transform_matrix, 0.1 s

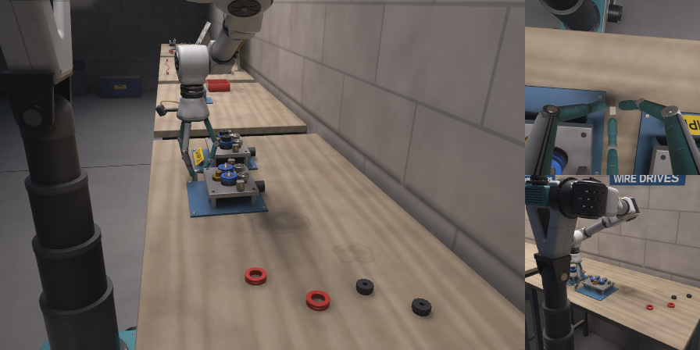R 292 203 855, 0 0 -100, 38 93 0, 24, tips 0 -19 200, 16 9 199, -16 9 199. Base. Camera 308 -872 1281, 15 91 -38, 99 -15 2
matrix: -0.927 0.376 -0.003 0.292 0.376 0.927 0.000 0.203 0.003 -0.001 -1.000 0.855; gripper: 0.024; thumb: 0.000 -0.019 0.200; index: 0.016 0.009 0.199; middle: -0.016 0.009 0.199
base: 0.000 0.000 0.000

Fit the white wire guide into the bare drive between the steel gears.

matrix: -0.926 0.377 0.001 0.292 0.377 0.926 0.000 0.203 -0.001 0.000 -1.000 0.851; index: 0.016 0.009 0.200; middle: -0.017 0.010 0.200
